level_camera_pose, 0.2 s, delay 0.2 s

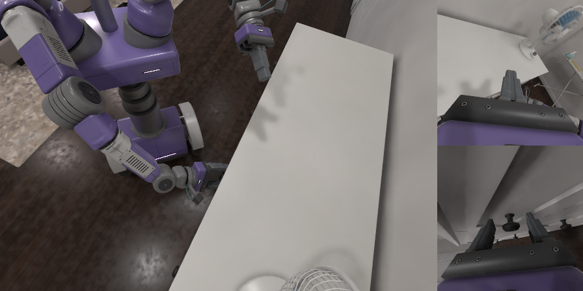R 63 732 248, 88 43 19, -26 79 -56, 66. L 145 404 415, 29 41 -87, -80 -40 -45, 0. Camera 1405, 6 89 45, 100 -6 0
R516683312588543519474579444066 L536601354529541413420460455000

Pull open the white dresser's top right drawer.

R516683312588543519474579444010
